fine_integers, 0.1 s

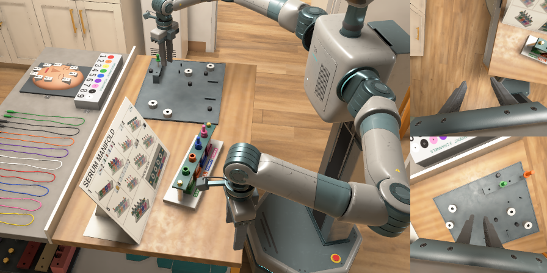R 612 -446 173, -1 1 -100, -74 -68 0, 28. L 554 519 278, 0 0 -100, 0 -100 0, 71. Base. Camera 754 1086 1181, -15 -71 -69, -98 19 2
61193,-44617,17282,-28689,12584,198,2782,55369,51873,27751,31402,-1,-16,7061,0,0,0

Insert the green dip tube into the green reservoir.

62698,-51836,16488,-28747,12623,90,2782,55366,51893,27737,31406,-1,-18,7061,6,1,1
